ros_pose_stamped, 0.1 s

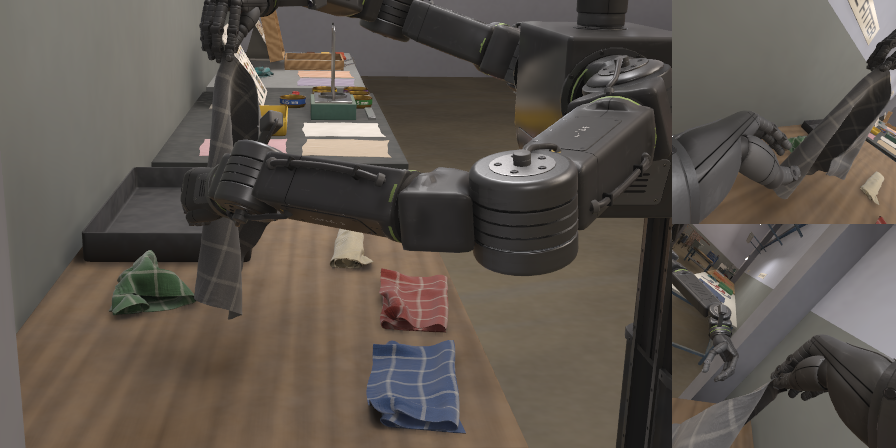R 549 -40 440, 23 44 -87, 40 77 50, 0, tips 12 38 105, 20 43 106, 4 40 106, -11 38 102, -23 40 92. L 538 113 281, -27 -86 -42, -95 30 0, 23, tips 12 -21 104, 18 -57 105, 4 -57 105, -10 -58 102, -23 -59 92. Base. Camera 445 1259 570, -4 -96 -27, -100 3 1
right_pose: {position: {x: 0.5488, y: -0.0396, z: 0.4396}, orientation: {x: 0.231, y: 0.938, z: 0.252, w: 0.063}}
right_gripper: {position: 0.0000}
right_thumb: {thumb_x: 0.0125, thumb_y: 0.0383, thumb_z: 0.1049}
right_index: {index_x: 0.0204, index_y: 0.0433, index_z: 0.1059}
right_middle: {middle_x: 0.0040, middle_y: 0.0402, middle_z: 0.1064}
right_ring: {ring_x: -0.0106, ring_y: 0.0381, ring_z: 0.1024}
right_little: {little_x: -0.0231, little_y: 0.0397, little_z: 0.0921}
left_pose: {position: {x: 0.5380, y: 0.1128, z: 0.2810}, orientation: {x: 0.496, y: -0.682, z: 0.319, w: 0.433}}
left_gripper: {position: 0.0232}
left_thumb: {thumb_x: 0.0125, thumb_y: -0.0215, thumb_z: 0.1044}
left_index: {index_x: 0.0178, index_y: -0.0572, index_z: 0.1053}
left_middle: {middle_x: 0.0037, middle_y: -0.0573, middle_z: 0.1052}
left_ring: {ring_x: -0.0104, ring_y: -0.0577, ring_z: 0.1019}
left_little: {little_x: -0.0233, little_y: -0.0595, little_z: 0.0922}
base: {forward: 0.0000, left: 0.0000, turn_left: 0.000}

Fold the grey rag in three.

right_pose: {position: {x: 0.5487, y: -0.0395, z: 0.4397}, orientation: {x: 0.231, y: 0.938, z: 0.252, w: 0.063}}
right_thumb: {thumb_x: 0.0155, thumb_y: 0.0613, thumb_z: 0.0950}
right_index: {index_x: 0.0156, index_y: 0.0275, index_z: 0.0989}
right_middle: {middle_x: 0.0039, middle_y: 0.0333, middle_z: 0.1025}
right_little: {little_x: -0.0232, little_y: 0.0397, little_z: 0.0921}
left_pose: {position: {x: 0.5352, y: 0.1083, z: 0.2802}, orientation: {x: 0.501, y: -0.678, z: 0.318, w: 0.435}}
left_gripper: {position: 0.0234}
left_thumb: {thumb_x: 0.0124, thumb_y: -0.0219, thumb_z: 0.1044}
left_index: {index_x: 0.0178, index_y: -0.0576, index_z: 0.1060}
left_middle: {middle_x: 0.0038, middle_y: -0.0573, middle_z: 0.1052}
left_ring: {ring_x: -0.0104, ring_y: -0.0576, ring_z: 0.1019}
left_little: {little_x: -0.0233, little_y: -0.0602, little_z: 0.0922}
base: {forward: -0.0001, left: 0.0001, turn_left: 0.000}
